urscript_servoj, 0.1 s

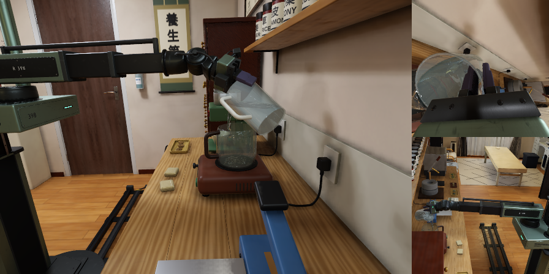R joints 6 138 138 -36 -29 158, 876 -144 347, 84 -37 -39, 11 -58 81, 13. Torso joints 748. Camera 748 -807 379, -1 96 -28, 100 0 -3
servoj([0.1117, 0.138, 0.138, -0.6211, -0.4989, 2.7620])
rq_move(220)
set_torso([0.748])

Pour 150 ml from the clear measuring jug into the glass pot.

servoj([0.1090, 0.136, 0.136, -0.6712, -0.4791, 2.7995])
rq_move(254)
